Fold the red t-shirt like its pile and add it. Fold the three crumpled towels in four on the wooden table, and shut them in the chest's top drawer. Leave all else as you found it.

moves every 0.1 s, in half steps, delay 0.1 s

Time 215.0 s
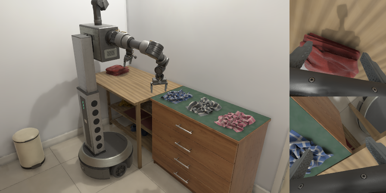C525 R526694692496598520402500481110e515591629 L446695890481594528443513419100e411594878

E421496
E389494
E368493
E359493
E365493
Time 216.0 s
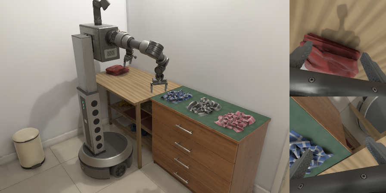C525 R526695692496598520402500481110e515591629 L446695890481594528443513419100e411594878

hold
hold
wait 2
E495498
E474490
E442478
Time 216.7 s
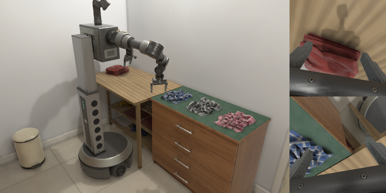C525 R526694692496598520402500481110e515591629 L446695890481594528443513419100e411594878

E407465
E382456
E371452
E378454
E403463
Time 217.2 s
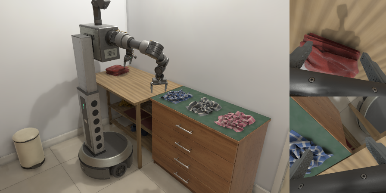C525 R526695692496598520402500481110e515591629 L446695890481594528443513419100e411594878

E439477
hold
hold
hold
hold
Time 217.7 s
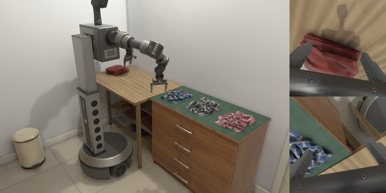C525 R526694692496598520402500481110e515591629 L446695890481594528443513419100e411594878

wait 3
B499500497
B498500491
B497500483
B495500476
R500500497 B493500470
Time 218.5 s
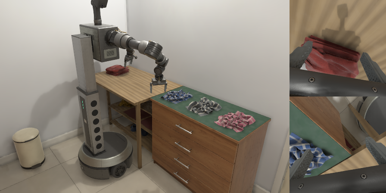C525 R524694688497598520401500483110e512591626 L449695889482594528441513420100e414594877

L501498499 B492500463
B491500457
R498500499 L501498498 B489500451
B488501446
R497500498 B487501439
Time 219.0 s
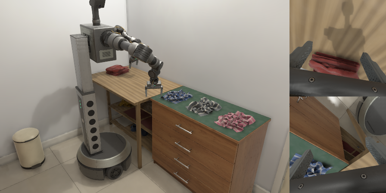C525 R513695668500598520400500497110e492591608 L467695877486594531431513429100e430594870

B486501435
B485501431
L500500500 B484501427
L500500500 B483501423
R498498499 L500500500500502500500 B482501419
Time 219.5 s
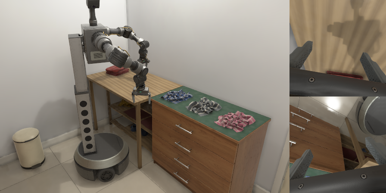C525 R488695637504598520402500521110e453591583 L492695851494594533416513447100e455594853

B482501418
B481502415
L498500500 B481502413
B481502411
B481502412
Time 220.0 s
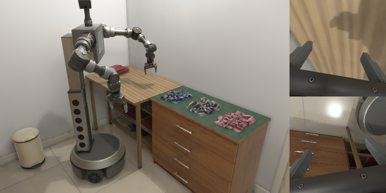C525 R445695608510598518413500549110e396591567 L514695810504594534404513476100e479594824

B481502412
B481502412
B481502413
B481502415
B482502418
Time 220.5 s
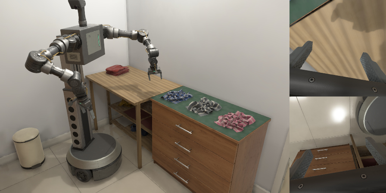C525 R394695592515598514433500574110e334591570 L523695762515594531401513507100e495594786

B483502421
B483502423
B484502428
B485501432
B486501436
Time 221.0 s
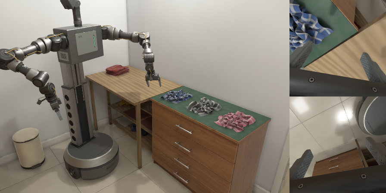C525 R345695593519598509457500590110e282591588 L518695719523594525407513535100e498594750

R503500501 B487501440
L501500502 B488501444
L501500502 B489501450
B491501457
B493501464
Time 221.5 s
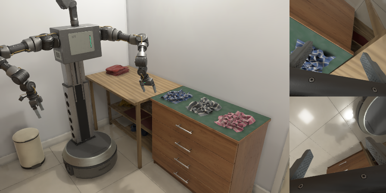C525 R311695602520598504477500597110e248591611 L506695689528594520417513554100e493594724

R503498500 B494501470
L503502503 B495501476
R503500500 B496501482
R503500500 L502500504500498500500 B498501489
L501500501
